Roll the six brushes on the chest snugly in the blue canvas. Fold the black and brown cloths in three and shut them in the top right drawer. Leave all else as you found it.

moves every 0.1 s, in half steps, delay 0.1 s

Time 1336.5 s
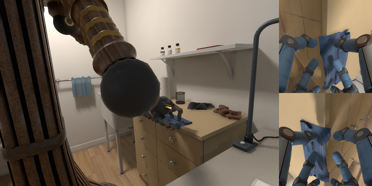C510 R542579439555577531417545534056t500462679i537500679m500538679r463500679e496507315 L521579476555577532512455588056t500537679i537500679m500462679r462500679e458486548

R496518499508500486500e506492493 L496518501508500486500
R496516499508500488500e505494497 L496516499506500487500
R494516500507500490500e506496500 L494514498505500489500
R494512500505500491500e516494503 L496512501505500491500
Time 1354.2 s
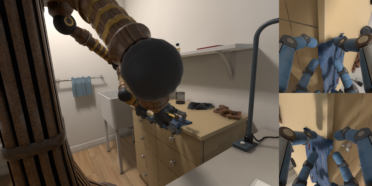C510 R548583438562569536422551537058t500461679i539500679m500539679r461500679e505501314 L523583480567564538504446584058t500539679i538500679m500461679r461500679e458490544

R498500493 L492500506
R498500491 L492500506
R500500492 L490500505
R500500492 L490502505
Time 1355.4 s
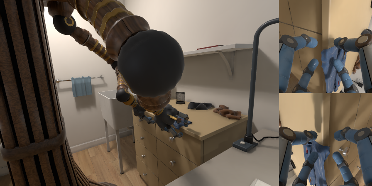C510 R550585433563569536423551537058t500461679i539500679m500539679r461500679e505499311 L521585484567564538504446584058t500539679i538500679m500461679r461500679e455490546

R503508505501500498500 L505508504501500498500
R505504506 L505504506e507496496
R507500506 L507500506
R509498505 L508498507
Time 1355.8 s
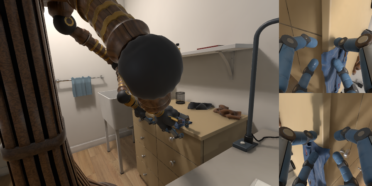C510 R551586435563568536423552537058t500461679i539500679m500539679r461500679e505500312 L522586485567563539503445584058t500539679i538500679m500461679r461500679e456490546

R509496505 L507498506
R505492504 L503494503
R499490502 L499490502
R498488501 L498488501499500502500
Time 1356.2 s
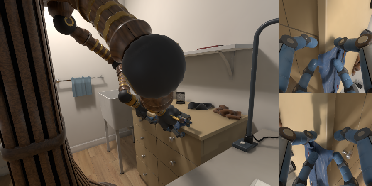C510 R553585435563568536423552537058t500461679i539500679m500539679r461500679e506499313 L524585486567563538503445584058t500539679i538500679m500461679r461500679e457489547

R498488501499500502500 L498488499
R498488501 L500488500
R498488501e501498498 L499490502
R498488501i499499499e500498500 L498488501
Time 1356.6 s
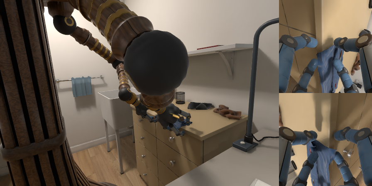C510 R553583435563569536422551537058t500461679i539501679m500539679r461500679e507498312 L524583486567564538504446584058t500539679i538500679m500461679r461500679e457488547

R498488499e502498499 L496488499
R496488499e504496499 L496488499
R496488499e502498499 L498488501500500500500
Re502498501
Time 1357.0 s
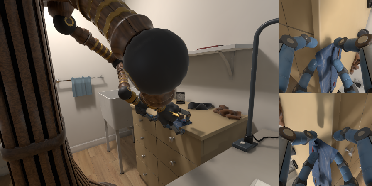C510 R553581435563569536422551537058t500461679i538500678m500539679r461500679e507497312 L523580485567564538504446584058t500539679i538500679m500461679r461500679e457487548

hold
hold
R498498501
Rt500502500i499500501m500498500r502500500 L496498499
R496498501t500505500i496500501m500495500r505500500 L494498498
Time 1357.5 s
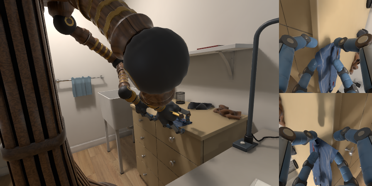C510 R553581435563569536422551537056t500462679i538500679m500538679r462500679e507497312 L523580485567564538504446584058t500539679i538500679m500461679r461500679e457487548

R493498502t500505500i495500500m500495500r505500500 L492498498
R493500502t500505500i494500500m500495500r506500500 L490500497
R493500504t500505500i494500500m500494500r506500500 L490500497
R493500504t500505500i494500500m500494500r506500500 L492500498
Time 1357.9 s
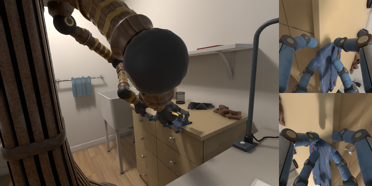C510 R552581435563569536422551537045t500468679i533500679m500532679r468500679e507498312 L522580485567564538504446584058t500539679i538500679m500461679r461500679e457487548

R493500504t500505500i493500500m500494500r506500500 L492498498
R493500502t500506500i493500499m500494500r506500500 L491498495
R493500504t500505500i493500499m500494500r506500500 L491500495
R493500504t500506500i493500499m500494500r506500500 L492504498
